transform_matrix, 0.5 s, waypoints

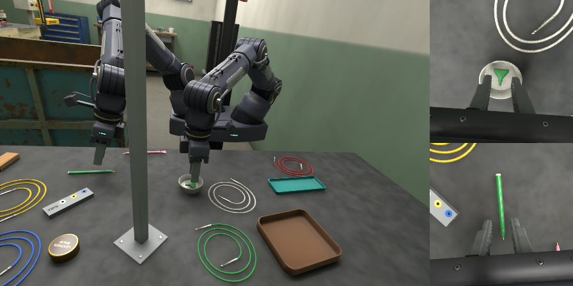R 506 -404 56, 3 -25 -97, -99 -13 0, 27. L 558 -139 48, 0 0 -100, 100 7 0, 28. Camera 1070 -187 428, -87 16 -47, 11 99 13
right matrix: 0.131 -0.991 0.033 0.506 -0.958 -0.135 -0.252 -0.404 0.255 0.001 -0.967 0.056; gripper: 0.027
left matrix: -0.072 0.997 0.000 0.558 0.997 0.072 0.000 -0.139 0.000 0.000 -1.000 0.048; gripper: 0.028

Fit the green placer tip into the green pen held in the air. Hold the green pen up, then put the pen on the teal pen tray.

right matrix: 0.124 -0.992 0.029 0.506 -0.959 -0.127 -0.252 -0.410 0.253 0.003 -0.967 0.013; gripper: 0.026
left matrix: -0.065 0.998 -0.001 0.557 0.998 0.065 0.001 -0.140 0.001 -0.001 -1.000 0.013
